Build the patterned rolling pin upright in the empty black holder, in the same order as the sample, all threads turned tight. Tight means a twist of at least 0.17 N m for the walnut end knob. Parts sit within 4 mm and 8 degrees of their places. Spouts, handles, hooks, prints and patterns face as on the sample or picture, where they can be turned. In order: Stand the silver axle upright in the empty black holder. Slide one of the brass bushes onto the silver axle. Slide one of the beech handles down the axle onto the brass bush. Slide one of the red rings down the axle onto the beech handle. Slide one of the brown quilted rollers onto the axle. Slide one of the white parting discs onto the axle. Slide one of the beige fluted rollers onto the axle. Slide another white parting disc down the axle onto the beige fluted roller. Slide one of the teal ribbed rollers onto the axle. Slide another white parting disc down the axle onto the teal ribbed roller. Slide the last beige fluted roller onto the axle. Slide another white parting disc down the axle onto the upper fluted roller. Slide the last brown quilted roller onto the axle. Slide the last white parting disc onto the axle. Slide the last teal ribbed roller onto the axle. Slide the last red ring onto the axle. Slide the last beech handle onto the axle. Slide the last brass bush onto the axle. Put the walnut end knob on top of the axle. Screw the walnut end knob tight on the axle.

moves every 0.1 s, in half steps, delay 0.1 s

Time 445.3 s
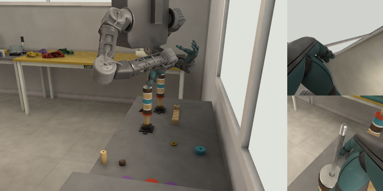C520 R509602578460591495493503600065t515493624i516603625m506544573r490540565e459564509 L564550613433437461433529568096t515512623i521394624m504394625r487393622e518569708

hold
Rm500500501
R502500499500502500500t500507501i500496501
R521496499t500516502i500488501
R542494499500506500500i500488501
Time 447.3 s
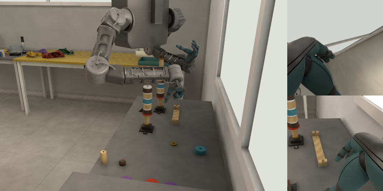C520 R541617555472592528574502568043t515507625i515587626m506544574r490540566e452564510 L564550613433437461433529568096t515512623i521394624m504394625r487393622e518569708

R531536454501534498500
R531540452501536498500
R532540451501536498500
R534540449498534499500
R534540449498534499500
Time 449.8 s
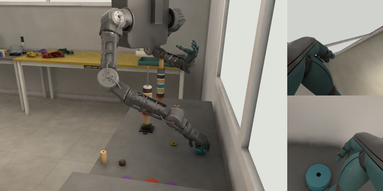C520 R573661510519592534588500452043t515506625i515587626m506544574r490540566e462580525 L564550613433437461433529568096t515512623i521394624m504394625r487393622e518569708

R514524526498500499500e515508512
R512526524
R508524517
R504518509
R501512502
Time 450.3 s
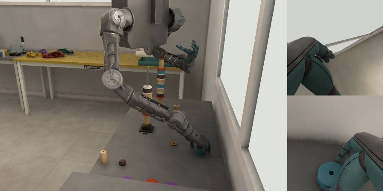C520 R575667515519592533588499452043t515506625i515587626m506544574r490540566e466582528 L564550613433437461433529568096t515512623i521394624m504394625r487393622e518569708

R500506500
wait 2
Rt500503500i500497500
hold
Ri500496500
Rt500502500i500496500
Rt500502500i500496500
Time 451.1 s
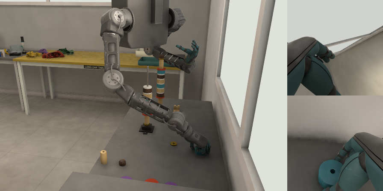C520 R575667515519592533588499452039t515509625i515583626m506544574r490540566e467583529 L564550613433437461433529568096t515512623i521394624m504394625r487393622e518569708

Ri500496500
Rt500502500i500495500
Rt500503500i500495500
Ri500495500
Rt500503500i500494500
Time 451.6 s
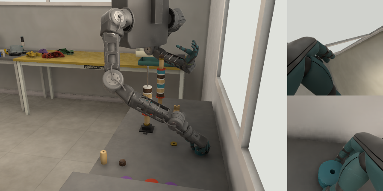C520 R575667515519592533588499452033t515512625i515576626m506544574r490540566e467583529 L564550613433437461433529568096t515512623i521394624m504394625r487393622e518569708

Rt500502499i500496499
Rt500507499i500493498m500500498r500500498
Rt501512499i501489498m500500497r500500497
Rt501512499m500500497
Rt501513499i502488499m500500497r500500497
Rm500500497r500500497
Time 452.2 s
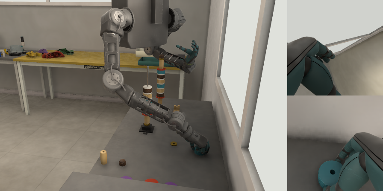C520 R575667515519592533588499452031t515513624i515575625m506544571r490540563e467583529 L564550613433437461433529568096t515512623i521394624m504394625r487393622e518569708

Ri501488498m500500497
Rm500500497r500500497
hold
R499488502m500500497r500501497
R499468504500496500500
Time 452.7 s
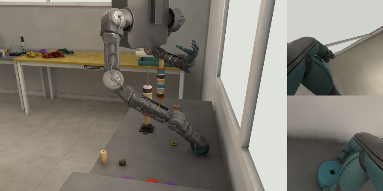C520 R575667515519592533588499452031t515512624i515574626m506544567r490540559e466583529 L564550613433437461433529568096t515512623i521394624m504394625r487393622e518569708

R491448510500488500500m500500497r500501498
R485430519500476500500
R480424528500468500500
R479430532500464500500m500501499r500501499
R479440534502464501500
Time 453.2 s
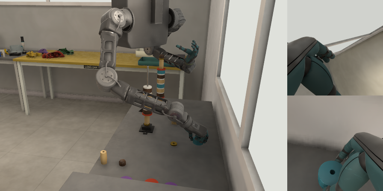C520 R572651520513593535595499469031t515512624i515574626m506544564r490542557e458576521 L564550613433437461433529568096t515512623i521394624m504394625r487393622e518569708

R478444536502464501500
R478446536502464501500
R476448535502464501500
R476446535502464501500
R474446536500466500500
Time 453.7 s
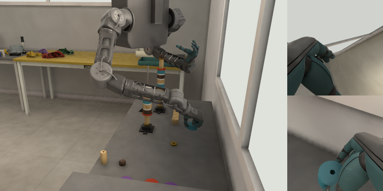C520 R565636530500592538600499502032t515512624i515574626m506545563r490543556e455570515 L564550613433437461433529568096t515512623i521394624m504394625r487393622e518569708

R473444540500466500500
R472442542502464501500
R472440544502464501500
R469436546501466502500
R467434547499466502500
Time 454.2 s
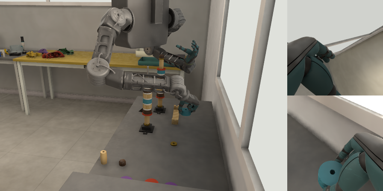C520 R557621541488592536594499534032t515512624i515574626m506545563r490543556e453565511 L564550613433437461433529568096t515512623i521394624m504394625r487393622e518569708

R465432547500464500500
R465432547502464501500e507478483
R465432547502466501500
R465434547499466502500
R467438545499464502500
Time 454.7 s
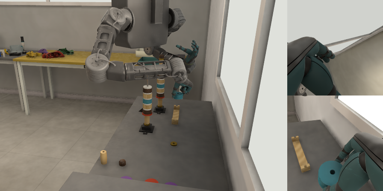C520 R547603554477592530578500562032t515512624i515574626m506545563r490543556e454560507 L564550613433437461433529568096t515512623i521394624m504394625r487393622e518569708

R470440544502464501500
R471444540502466501500
R471448538502466501500
R472452536499464502500
R474454535499464502500
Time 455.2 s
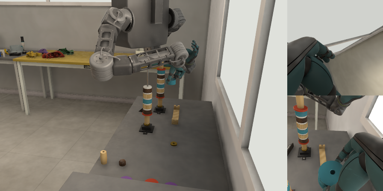C520 R539587565468592521554500584032t515512624i515574626m506545563r490543556e462558505 L564550613433437461433529568096t515512623i521394624m504394625r487393622e518569708

R475456533500466500500
R473458530502466501500
R474460528501464502500
R474462526499464502500
R472464528500466500500
